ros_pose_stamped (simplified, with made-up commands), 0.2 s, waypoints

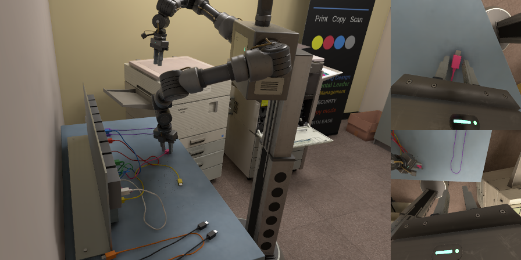R 480 -321 393, 7 5 -100, 50 -87 -1, 32. L 432 -46 21, -11 -18 -98, -84 54 0, 32. Base. Camera 497 1330 789, -13 -89 -43, -99 12 6
right_pose: {position: {x: 0.4803, y: -0.3206, z: 0.3935}, orientation: {x: -0.965, y: -0.258, z: -0.041, w: 0.014}}
right_gripper: {position: 0.0317}
left_pose: {position: {x: 0.4323, y: -0.0461, z: 0.0212}, orientation: {x: 0.478, y: -0.872, z: 0.050, w: 0.093}}
left_gripper: {position: 0.0317}
base: {forward: 0.0000, left: 0.0000, turn_left: 0.000}

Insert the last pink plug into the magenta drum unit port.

right_pose: {position: {x: 0.4802, y: -0.3204, z: 0.3935}, orientation: {x: -0.965, y: -0.258, z: -0.041, w: 0.014}}
left_pose: {position: {x: 0.4325, y: -0.0463, z: 0.0174}, orientation: {x: 0.477, y: -0.873, z: 0.050, w: 0.091}}
